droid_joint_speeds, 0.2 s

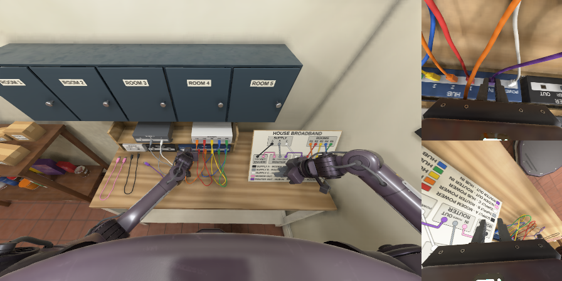R joints -21 64 10 117 -65 -14 57, 402 -310 184, 33 32 -89, -70 72 0, 25. L joints 12 15 -39 78 15 -40 30, 599 122 52, 73 0 -68, 0 100 0, 14. Torso joints 785. Base. Head 0 52. Camera 124 -2 770, 62 0 -79, 0 -100 0

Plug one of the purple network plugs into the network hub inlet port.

[0.00, 0.00, 0.00, 0.00, 0.00, 0.00, 0.00, 0.77, -0.01, 0.00, 0.00, 0.01, 0.01, -0.01, 0.00, 1.00, 0.000, 0.000, 0.000, 0.00, 0.00, 0.00]
